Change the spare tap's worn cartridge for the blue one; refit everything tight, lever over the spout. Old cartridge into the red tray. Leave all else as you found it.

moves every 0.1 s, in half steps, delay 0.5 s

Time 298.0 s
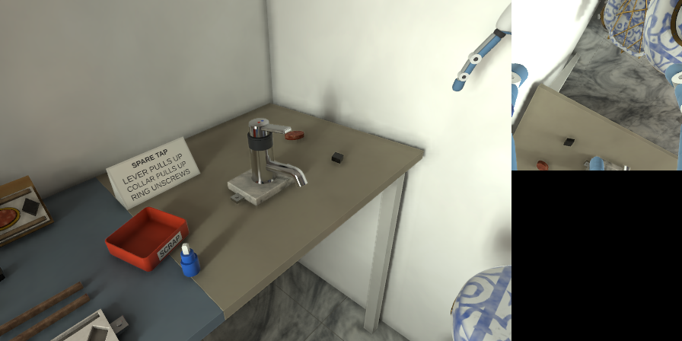C533 R613561400500600500430500428142t500418647i571541647m429541647e623503319

hold
B503502499
B510506498
B521512496
B530518493
B538522491
B542524491
B545526490
B544525490
B541524491
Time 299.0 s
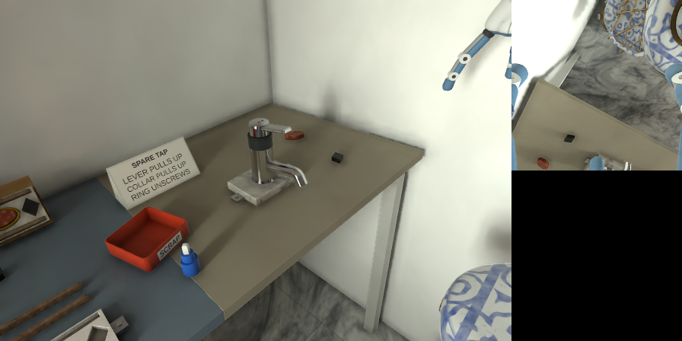C533 R605561402500600500429499429142t500418647i571541647m429541647e614503322

B534520493
B526516494
B517510496
hold
hold
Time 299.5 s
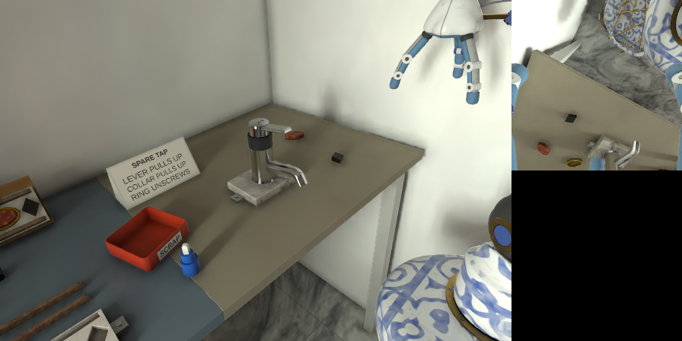C533 R582561411500600500427500432142t500418647i571541647m429541647e588503329

hold
hold
hold
hold
R467500502500506500500t500503500i498499500m502499500
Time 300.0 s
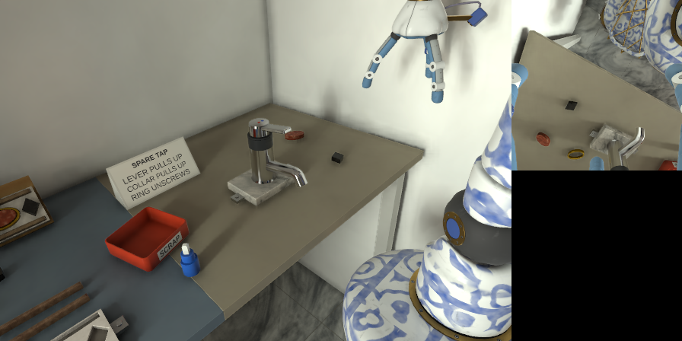C533 R575561413500600500426500433142t500418647i571541647m429541647e580503332

R430502508500512500500t500508500i493496500m507496500
R394502511500520500500t500512500i490494500m510494500
R369504513502526500500t500510500i491495500m509495500
R359504513502528500500t500508500i491495500m509495500
R357504513500528502500t500506500i491495500m509495500
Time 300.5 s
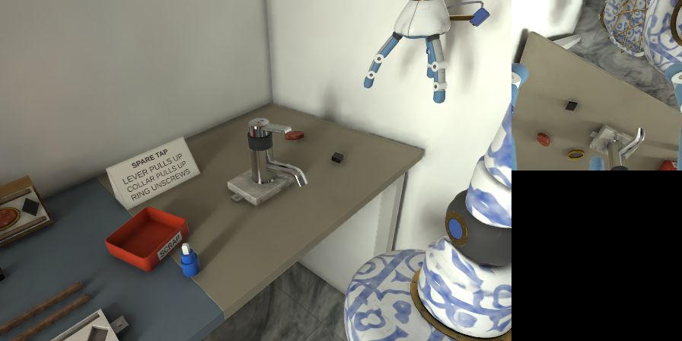C533 R574561413500600500425500433142t500418647i571541647m429541647e580503332

R355504514500528502500t500505500i491495500m509495500
R355506514501530502500t500506500i491495500m509495500
R357508515501530502500t500507500i491495500m509495500
R361508514501528504500t500507500i491494500m509494500
R386512511501522504500t500508500i491494500m509494500
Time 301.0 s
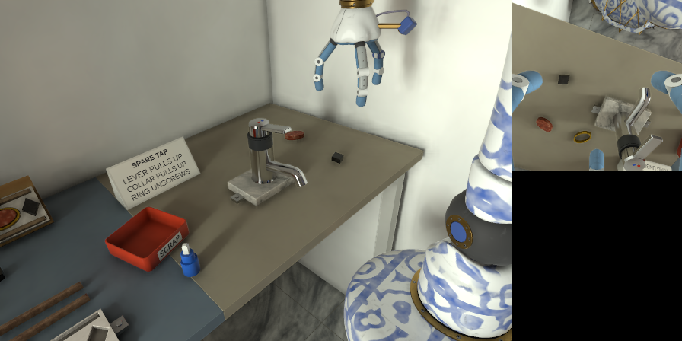C533 R539561417501600500412501453114t500434647i556532647m444532647e575503344

R418512507501514502500t500508500i491494500m510494500
R458508504500508502500t500508500i496498500m504498500
Rt500508500i496498500m504498500
Rt500509500
Rt500507499i487493497m513493497
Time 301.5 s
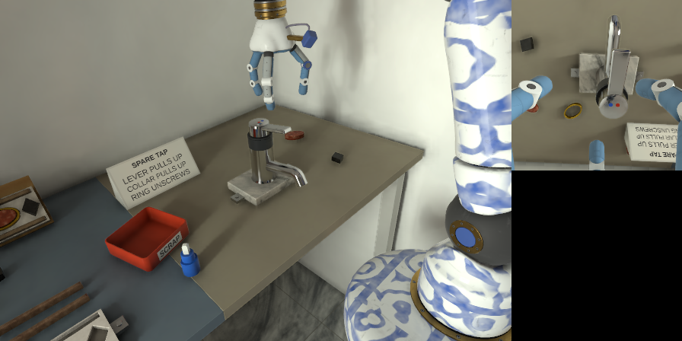C533 R502564420501600500403501477086t500444647i542524647m458524647e561508364

Rt500502500i499499500m501500500
R500504500t500504500i499500500m501500500
R500524500t500505500i501501501m499501501
R501546502500498500500m501499500
R503558503t500506499i491495498m509495498
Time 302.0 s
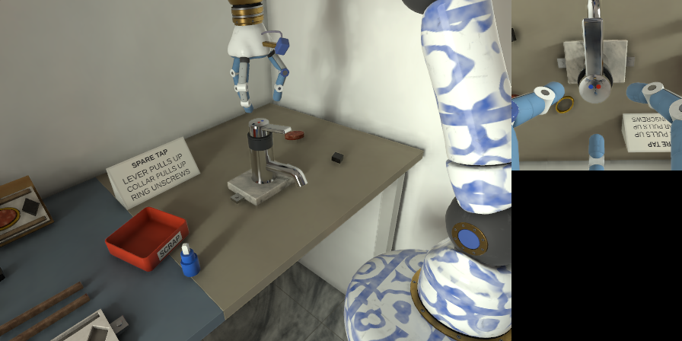C533 R497565420500600500402500480065t500457647i534520647m466519647e558510367

R504558501500498500500t500502500i498499500m502499500
R502546500t500505500i496498500m504498500
R502530500t500504500i497498501m503498501
R500514500t500505500
Rt500505500i496497500m501499500
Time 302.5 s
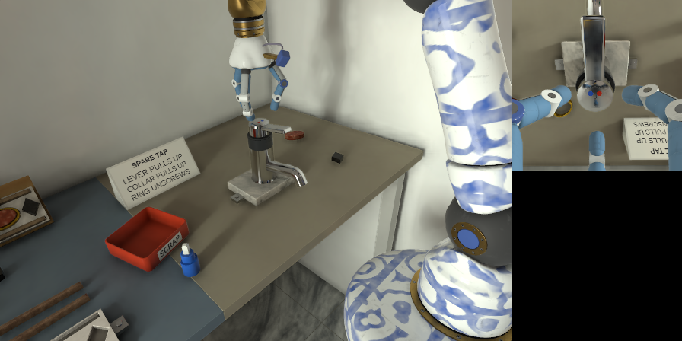C533 R497573421500600500402500479055t500463646i531518646m469518646e559510367

Rt500504500i495497500m499500500
Rt500506498i492495497m509495497
Rt500518493i476487488m526485488
Rt500530485i464479475m538478475
Rt500532482i461478471m540477471
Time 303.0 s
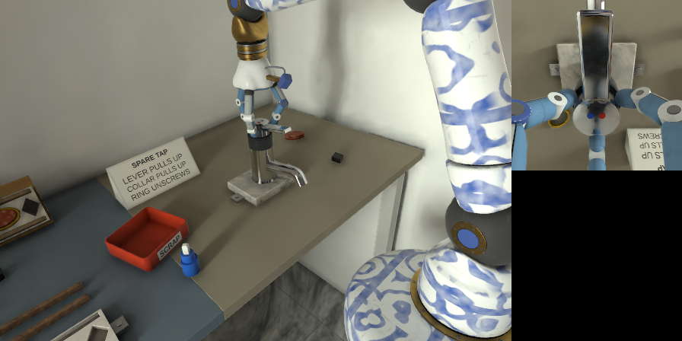C533 R498581421500600500402500479044t500470647i526515647m473516647e559510368

hold
hold
Rt500531483m538477472
hold
R500496500
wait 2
R500482500
R500466500
R506452499
R516450502
R554464507i464476472m536474473
R596486511
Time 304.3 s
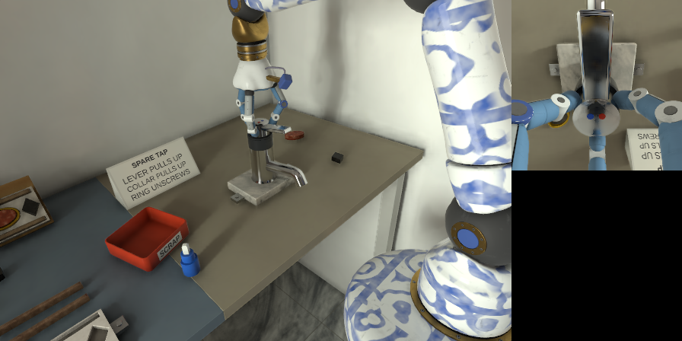C533 R498581421500600500402500479040t500472646i523514646m476515646e559510368

R620504515
R624520516
R610550514i466474473
R586582511
R550610508
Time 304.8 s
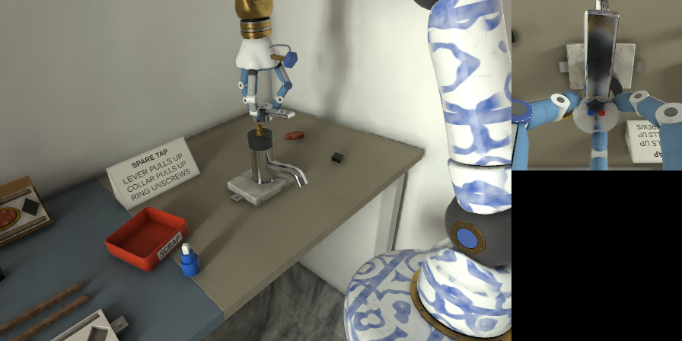C533 R506570422500600500402500479039t500472646i521516646m477516646e565507362

R520624503m534474474
R504624501
R500612500
R498580500
R498548500
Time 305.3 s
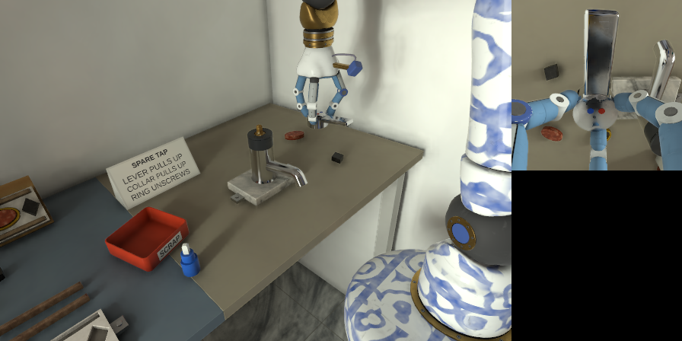C533 R533585425499600500402499479039t500471646i522515645m478515645e572505356

R498528500i467474474
R498522500
R499514498
Ri465479475m537479474
hold
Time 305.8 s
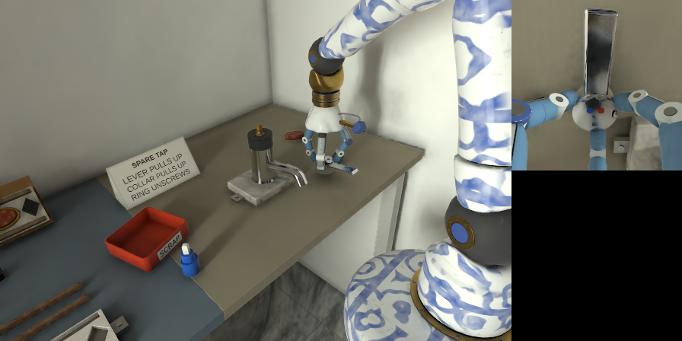C533 R535613426500600499402500479039t500470646i521514645m477515646e569507366

hold
R498508500t500518493i480487490m521487490
R498502500t500499500i500499500m500499500
R498502500t500499500i501500500m499500500
Rt500499500
Rt500499500i501501500m499501500
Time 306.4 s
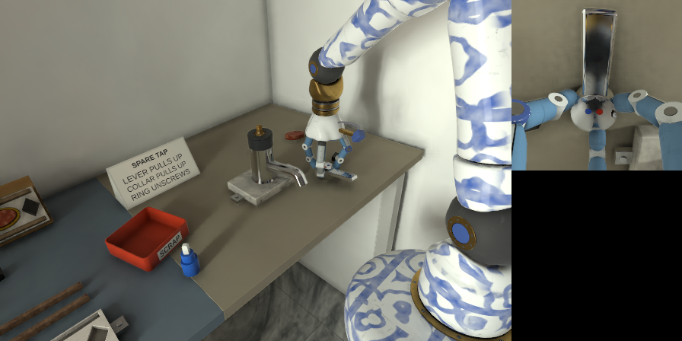C533 R535615426500600500402500479039t500469646i521514644m477514645e569508366

Rt500498500i501501500m498501500
Rt500494500i509504501m492505500
R500496498t500496500i507503501m494503500
R500486500t500493500i510505501m492505500
R500470500t500494500i509504501m493504501
R500436500500506500500t500496501
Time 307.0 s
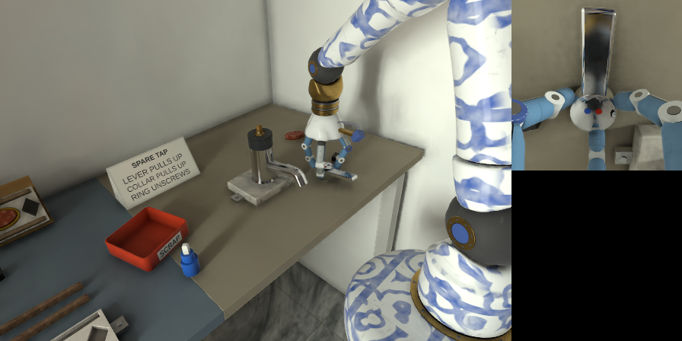C533 R535615426500600500402500479045t500466646i523515645m475515646e569508366

R500404500500516500500t500498500
R498388500500536500500i502501500
R492384498500556500500
R472390495500564500500
R448404494500566500500
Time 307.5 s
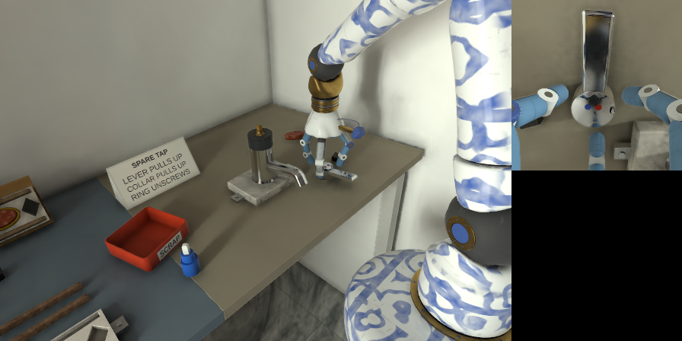C533 R535610425500600500402500480067t500457646i535520646m465521646e570506363

R419436493498566500500
R398466489498566501500
R384486486500566502500
R386496485500564500500
R410506488500550500500
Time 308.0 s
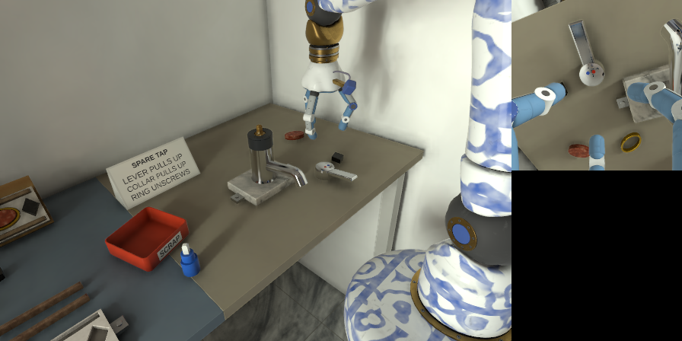C533 R531581425500600501402500522071t500456646i538521646m463522647e571504355

R438512493501534502500
R468506496501516502500
R490502500500504502500
hold
hold
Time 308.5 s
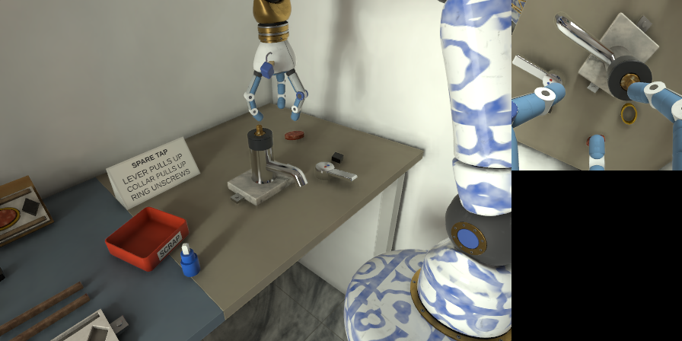C533 R503574422501600500432501573071t500456646i538522646m463522647e559509365

hold
R500500500
hold
R500502500
hold
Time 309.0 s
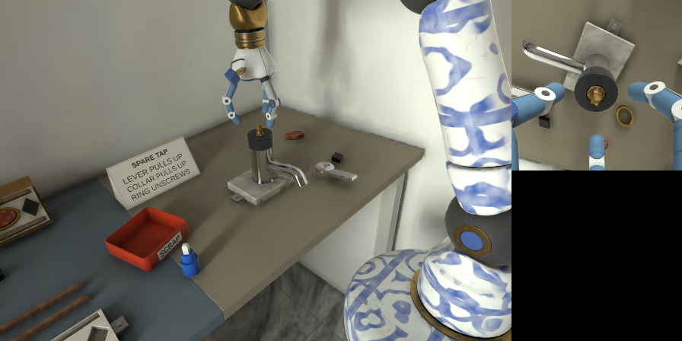C533 R497575421500600500440500580071t500456646i538522646m463522647e557510366

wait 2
R502520500t500501500i498499500m502499500
R501540502t500507499i491495498m509495498
R500546502t500502500i498499500m502498499
R500544500t500509499i490495498m510494498
R500536500t500501501i500500501m500500501
R500524500t500504501i497498501m503498501
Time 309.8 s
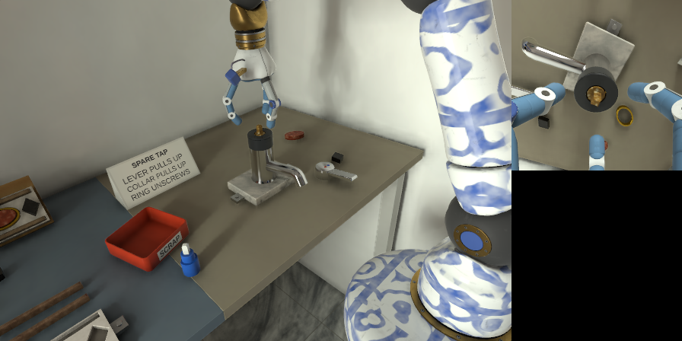C533 R497576421500600500440500580071t500456646i538522646m463522647e557510366

R500512500t500506499i492495499m508496499
Rt500521493i475485489m525485489
Rt500532486i463479478m537479477
Rt500533485i461478475m538478475
Ri462478476
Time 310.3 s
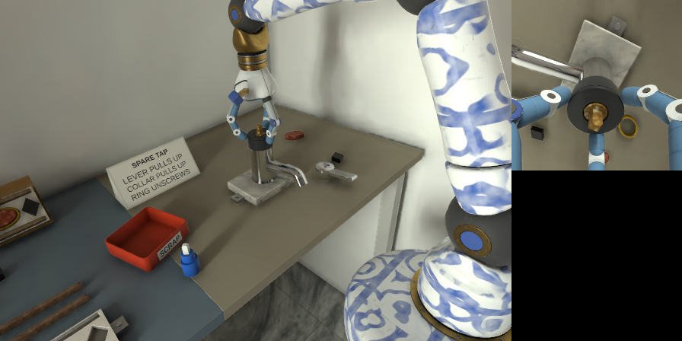C533 R497587421500600500440500580056t500462646i531518646m470517646e557510367

hold
hold
Ri463477476
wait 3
R500484500
R500468500
R502444500
R502432500500504500500
R507430506500526500500
R515440514500552500500
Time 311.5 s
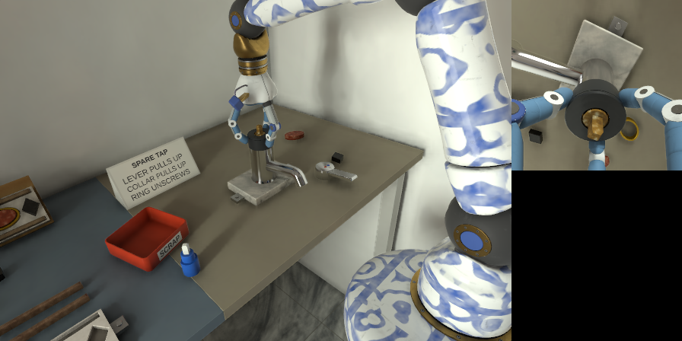C533 R497588421500600500440500580050t500465646i528517646m472516646e557510367

R535466535500578500500
R557488555500596500500
R566502566500604500500
R566510566500606500500
R564520565500606500500e510508527
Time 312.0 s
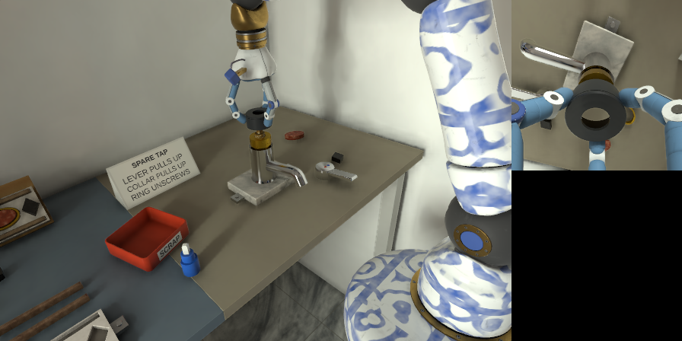C533 R498572422500600500452500587050t500465646i528517645m473517645e557510366

R563532563500598500500m537477476
R555562554502564500500
R541592541502528500500
R525612525
R510620509
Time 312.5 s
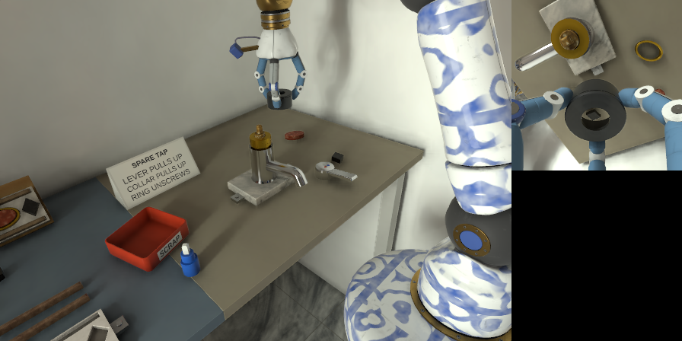C533 R514571438500600500540500592050t500465646i528517645m473517645e559511371

R502616500
R499602498
R498572500
R500542500
R500526500500500500500
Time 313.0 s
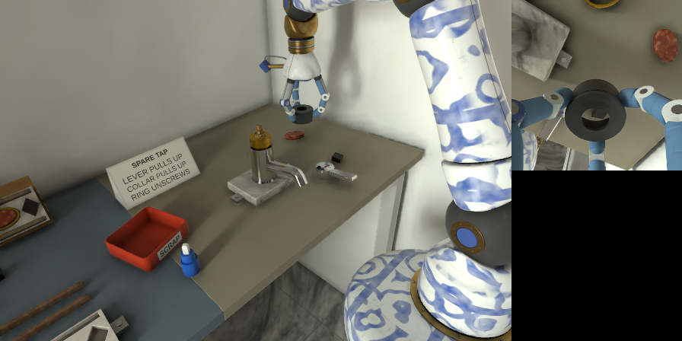C533 R525593449500600500573501568050t500465646i528517645m472516645e559514377

R500520498
R500510498
R500502500i463477476m536476476
hold
hold
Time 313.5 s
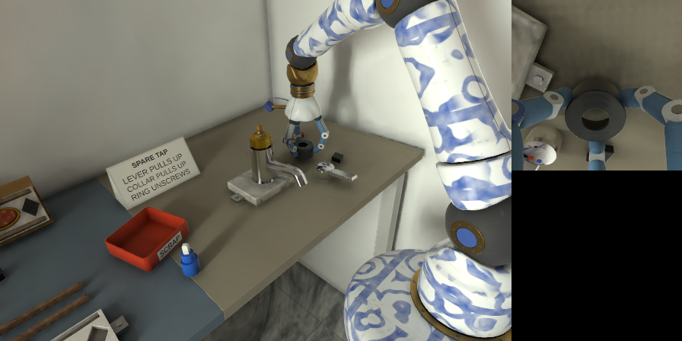C533 R525614449500600500573500569050t500465646i528517645m472516645e556518382

R500500500t500525490i471481484m529481484
R500498500t500509498i489493497m511493497
Rt500499500i500500501m500500501
Rt500499500i501501500m499501500
Rt500499500i501501500m499501500
Rt500499499i501501499m499501499
Rt500495500i505503500m494503500
R500496500t500496500i504502500m495503500
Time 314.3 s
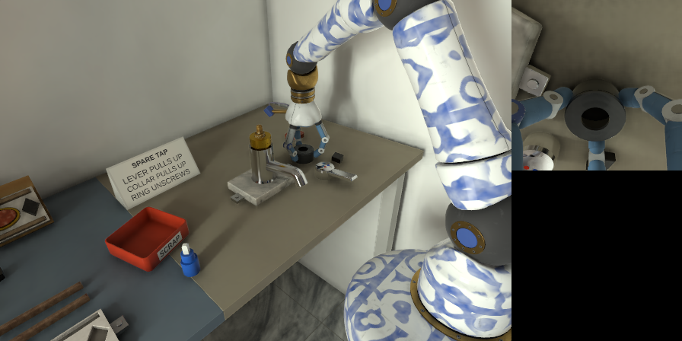C533 R525616449500600500573500568053t500464646i529517646m471517646e556518382

R500482500t500497501i505502501m495503501
R500462500500502500500
R500430500500508500500i502501500
R500402500500518500500t500502500i499499500m501499500
R497386497500540500500t500504500i494497499m505497499
R492384492500560500500t500502500i498499500m501499500
